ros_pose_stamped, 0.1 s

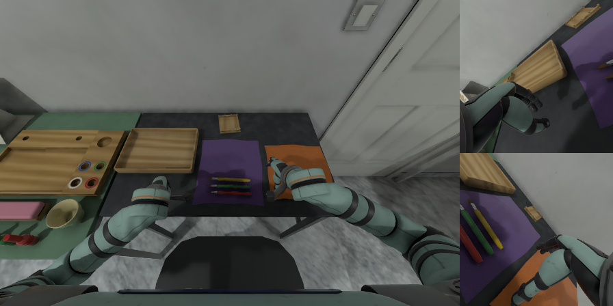R 369 -147 868, 5 1 -100, 99 15 5, 81, tips 13 -10 103, 18 89 104, 3 90 105. L 325 210 843, 2 1 -100, -90 -44 -2, 23, tips 13 -22 104, 18 -57 106, 4 -57 105. Base. Head 0 50. Camera 118 0 1385, 56 0 -83, 0 -100 0
right_pose: {position: {x: 0.3692, y: -0.1469, z: 0.8680}, orientation: {x: 0.651, y: 0.759, z: 0.020, w: 0.016}}
right_gripper: {position: 0.0806}
right_thumb: {thumb_x: 0.0127, thumb_y: -0.0104, thumb_z: 0.1033}
right_index: {index_x: 0.0178, index_y: 0.0891, index_z: 0.1042}
right_middle: {middle_x: 0.0034, middle_y: 0.0896, middle_z: 0.1052}
left_pose: {position: {x: 0.3247, y: 0.2096, z: 0.8429}, orientation: {x: -0.848, y: 0.529, z: -0.006, w: 0.009}}
left_gripper: {position: 0.0229}
left_thumb: {thumb_x: 0.0127, thumb_y: -0.0217, thumb_z: 0.1041}
left_index: {index_x: 0.0180, index_y: -0.0572, index_z: 0.1058}
left_middle: {middle_x: 0.0037, middle_y: -0.0572, middle_z: 0.1052}
base: {forward: 0.0000, left: 0.0000, turn_left: 0.000}
head: {pan: -0.001, tilt: 0.874}

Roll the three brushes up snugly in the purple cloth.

right_pose: {position: {x: 0.3640, y: -0.1411, z: 0.8626}, orientation: {x: 0.661, y: 0.750, z: 0.017, w: 0.013}}
right_gripper: {position: 0.0784}
right_thumb: {thumb_x: 0.0127, thumb_y: -0.0044, thumb_z: 0.1043}
right_index: {index_x: 0.0178, index_y: 0.0831, index_z: 0.1052}
right_middle: {middle_x: 0.0034, middle_y: 0.0826, middle_z: 0.1052}
left_pose: {position: {x: 0.3266, y: 0.1964, z: 0.8406}, orientation: {x: -0.832, y: 0.555, z: -0.005, w: 0.008}}
left_gripper: {position: 0.0292}
left_thumb: {thumb_x: 0.0127, thumb_y: -0.0167, thumb_z: 0.1041}
left_index: {index_x: 0.0180, index_y: -0.0612, index_z: 0.1048}
left_middle: {middle_x: 0.0037, middle_y: -0.0612, middle_z: 0.1052}
